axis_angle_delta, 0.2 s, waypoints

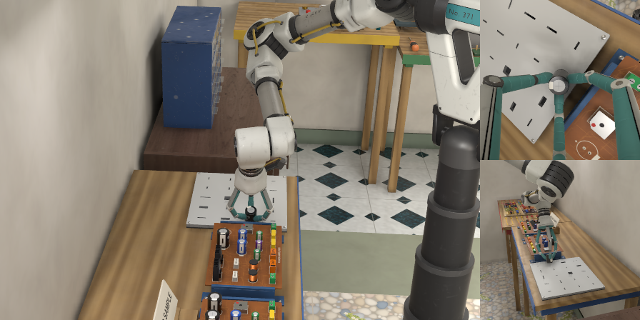R 288 -409 30, -32 -32 -89, 63 63 -45, 22, tips 0 -18 198, 14 11 199, -15 6 199. Base. Camera 1444 791 1033, -61 -65 -45, -74 67 2

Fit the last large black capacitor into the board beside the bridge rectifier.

position: -0.3 0.0 0.8; rotation: 0.69 -0.73 0.00 7.9; gripper: 5.3; thumb: 0.0 3.9 -1.8; index: -4.7 -3.0 -3.0; middle: 4.9 -2.6 -3.1
base: 0.0 0.0 0.0
